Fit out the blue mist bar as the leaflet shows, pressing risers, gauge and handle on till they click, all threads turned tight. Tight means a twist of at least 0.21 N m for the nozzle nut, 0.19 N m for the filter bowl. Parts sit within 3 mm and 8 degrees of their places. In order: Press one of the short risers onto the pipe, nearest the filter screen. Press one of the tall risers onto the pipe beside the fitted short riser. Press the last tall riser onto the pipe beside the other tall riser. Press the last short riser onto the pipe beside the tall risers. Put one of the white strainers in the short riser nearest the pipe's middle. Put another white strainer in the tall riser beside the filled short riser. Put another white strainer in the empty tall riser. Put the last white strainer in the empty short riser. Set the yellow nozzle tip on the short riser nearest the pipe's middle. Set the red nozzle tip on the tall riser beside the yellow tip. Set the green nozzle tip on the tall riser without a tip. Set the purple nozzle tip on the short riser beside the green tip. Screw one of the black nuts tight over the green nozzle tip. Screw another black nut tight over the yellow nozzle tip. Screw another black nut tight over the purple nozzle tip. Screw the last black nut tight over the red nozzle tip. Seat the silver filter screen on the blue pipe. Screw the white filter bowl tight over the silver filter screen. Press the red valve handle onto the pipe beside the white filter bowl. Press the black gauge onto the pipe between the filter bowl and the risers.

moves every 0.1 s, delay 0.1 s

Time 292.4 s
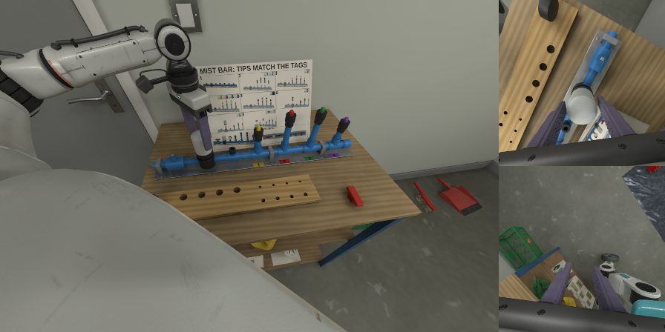C549 R614572231500600500439501421045e617533160 L461590352500600500416500555066e395532318 E533549

L500500500500449500500
L500500500500449500500e498497498
L500500500500449500500
L500500500500449500500
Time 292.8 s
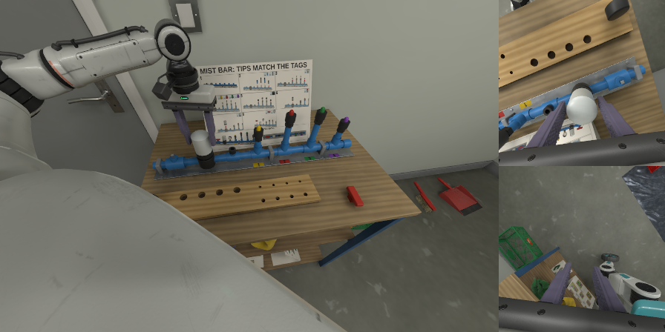C549 R614572231500600500439501421045e617533160 L461590352500600500401500489066e395531318 E533549

L500501500500449500500
L500500500500449500500
L500500500500449500500
L500500500500449500500
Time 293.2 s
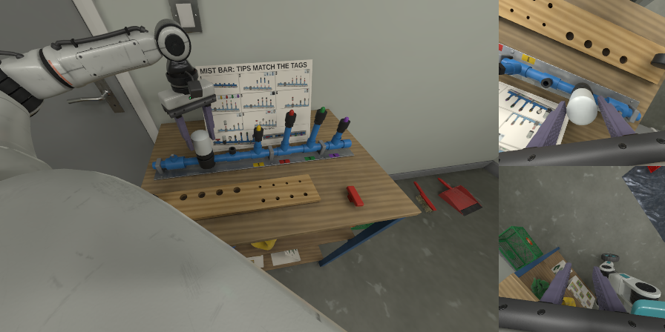C549 R614572231500600500439501421045e617533160 L461590352500600500438500421066e395532318 E533549

L500500500500448500500e501497500
L500500500500448500500
L500500500500449500500
L500500500500449500500
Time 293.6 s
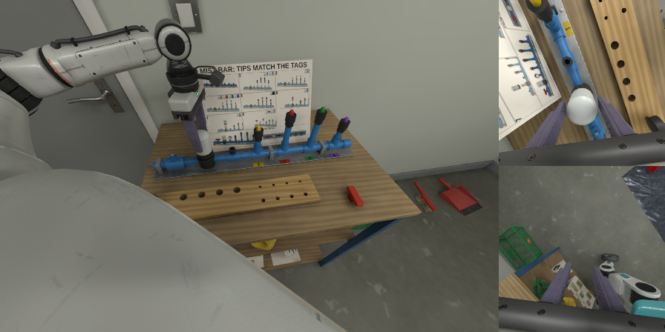C549 R614572231500600500439501421045e617533161 L461590352500600501523501403066e395531318 E533549

L500500500500449500500
L500500499500449500500
L500500500500449500500e499497499
L500500500500449499500
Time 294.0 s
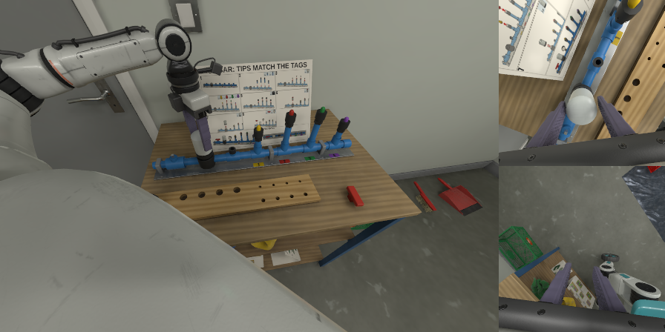C549 R614572231500600500439501421045e617533161 L461590352499600500585501448066e395531318 E533549

L500500500500449499500
L500500500499449500500
L500500500499448500500
L500500500500448500500
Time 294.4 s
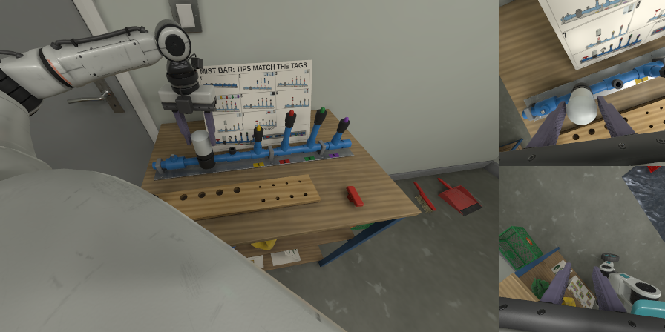C549 R614573231500600500439501421045e617533160 L461590352500600500599500515066e395532318 E533549

L500500500500449500500
L500500500500449500500e498497498
L500500500500449500500
L500499500500449500500
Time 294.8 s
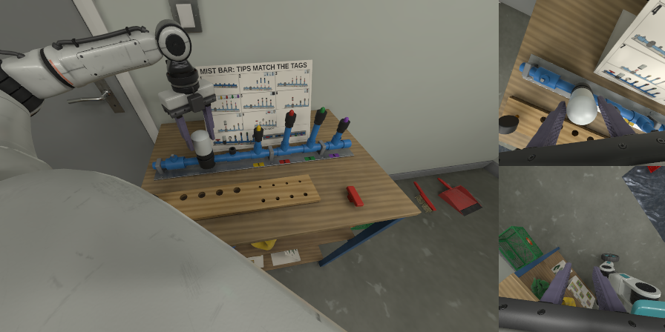C549 R614573231500600500439501421045e617533160 L461590352500600500559500581066e395531318 E533549

L500500500500449500500
L500500500500452500500
L500500500500471500500
L500500500500491500500
